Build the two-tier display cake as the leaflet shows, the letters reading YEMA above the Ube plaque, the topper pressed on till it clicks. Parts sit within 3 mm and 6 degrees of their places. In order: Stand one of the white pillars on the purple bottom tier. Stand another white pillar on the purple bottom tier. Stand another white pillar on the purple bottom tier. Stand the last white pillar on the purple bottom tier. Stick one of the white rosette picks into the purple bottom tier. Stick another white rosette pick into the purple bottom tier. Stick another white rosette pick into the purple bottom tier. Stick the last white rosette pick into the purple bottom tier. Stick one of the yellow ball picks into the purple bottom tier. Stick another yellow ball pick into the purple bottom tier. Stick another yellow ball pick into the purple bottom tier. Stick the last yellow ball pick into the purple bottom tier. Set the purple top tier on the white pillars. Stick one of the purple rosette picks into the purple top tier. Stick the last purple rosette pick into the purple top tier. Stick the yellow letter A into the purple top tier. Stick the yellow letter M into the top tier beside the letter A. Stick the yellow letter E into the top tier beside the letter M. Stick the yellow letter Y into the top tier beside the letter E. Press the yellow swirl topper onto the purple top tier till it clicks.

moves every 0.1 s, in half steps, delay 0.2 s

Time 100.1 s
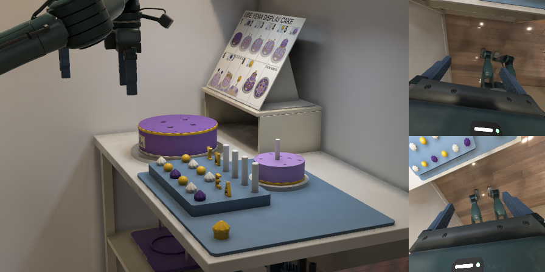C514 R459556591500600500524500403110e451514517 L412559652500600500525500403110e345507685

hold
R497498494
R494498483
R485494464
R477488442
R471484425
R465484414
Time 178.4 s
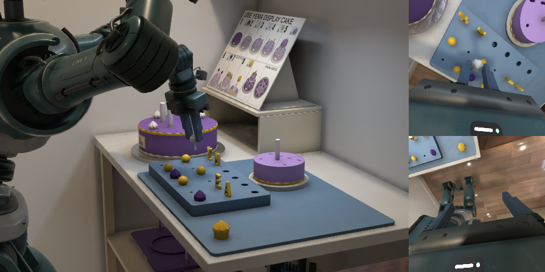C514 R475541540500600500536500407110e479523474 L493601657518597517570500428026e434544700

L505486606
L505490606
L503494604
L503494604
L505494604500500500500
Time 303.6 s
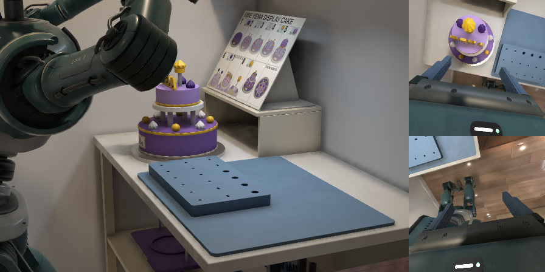C514 R475542540500600500536500407110e479522474 L462552713531593517538504408110e379534714

hold
hold
hold
hold
hold
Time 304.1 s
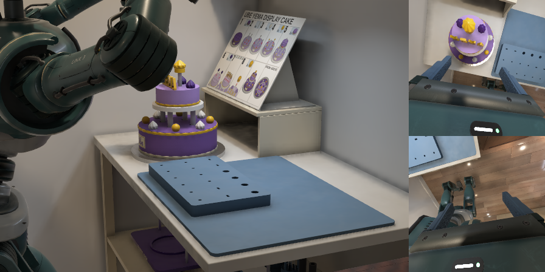C514 R475542540500600500536500407110e479522474 L462552713531593517538504408110e379534714

done
